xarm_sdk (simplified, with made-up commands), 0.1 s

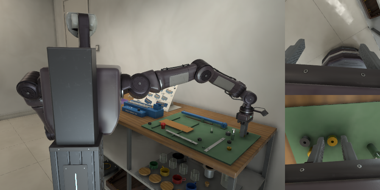R 194 -824 788, -1 0 -100, -66 75 0, 33. L 554 185 648, 0 0 -100, 0 -100 0, 110. Base. Camera -749 -184 1237, 97 -7 -23, -7 -100 2
right.set_servo_cartesian([194.4, -823.6, 788.2, 179.8, -0.2, -138.9])
right.set_gripper_position(254)
left.set_servo_cartesian([554.1, 185.0, 648.3, -179.9, 0.1, 0.0])
left.set_gripper_position(850)
base.move(0.0, 0.0, 0.0)

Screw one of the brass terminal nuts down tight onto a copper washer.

right.set_servo_cartesian([194.9, -823.4, 783.3, 179.9, -0.2, -138.9])
left.set_servo_cartesian([554.1, 185.2, 648.2, -179.9, 0.1, 0.0])
base.move(0.1, 0.1, 0.0)
